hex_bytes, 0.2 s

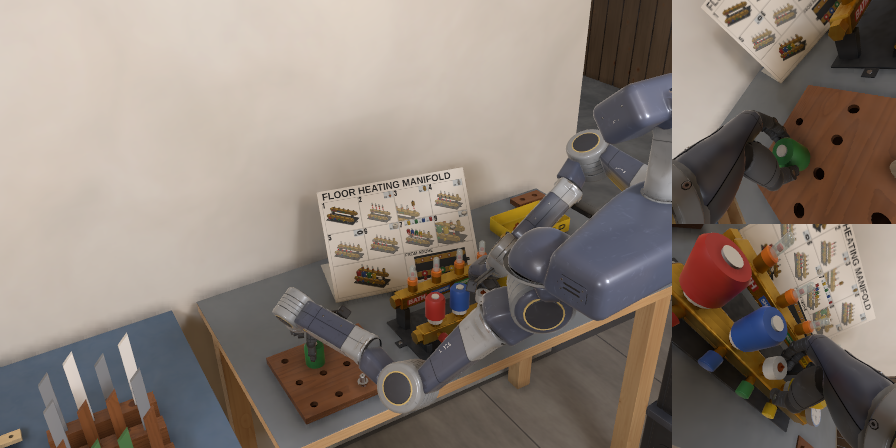R 309 1047 1399, 29 94 18, -52 0 85, 38, tips 15 22 124, 24 75 126, 6 73 125, -10 40 66, -21 39 60. L -127 1086 1275, 0 100 0, -5 0 -100, 38, tips 16 -20 124, 23 -74 125, 7 -73 126, -10 -43 56, -22 -42 51. Base. Camera 1129, -3 51 86, 100 7 0

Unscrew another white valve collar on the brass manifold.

8E58147B38008008009B88037EE801800800800800800800800800800800800800800800800800800800C1B800800800800800800800800800800800800800800800800800800
